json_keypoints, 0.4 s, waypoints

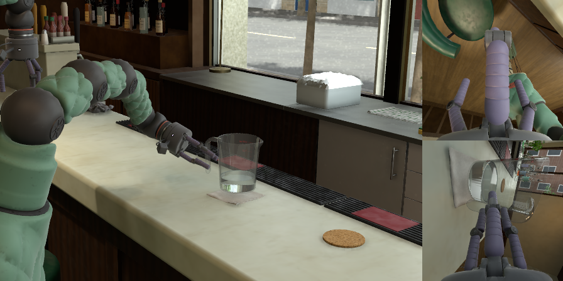R 549 -589 102, -52 -76 -39, 23 -56 80, 32. L 566 -85 301, 0 0 -100, 0 -100 0, 102. Camera -1201 -379 625, 96 -12 -26, -12 -99 1
{"right": {"points": [610.4, -496.9, 148.3, 542.6, -574.0, 81.0, 554.5, -603.2, 122.7]}, "left": {"points": [566.0, -85.3, 421.1, 565.7, -146.0, 301.0, 565.7, -24.0, 301.3]}}

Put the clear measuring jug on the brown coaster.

{"right": {"points": [608.3, -497.3, 163.5, 542.2, -580.5, 105.4, 549.8, -598.4, 131.5]}, "left": {"points": [565.5, -84.8, 421.2, 565.3, -145.6, 301.1, 565.4, -23.6, 301.3]}}
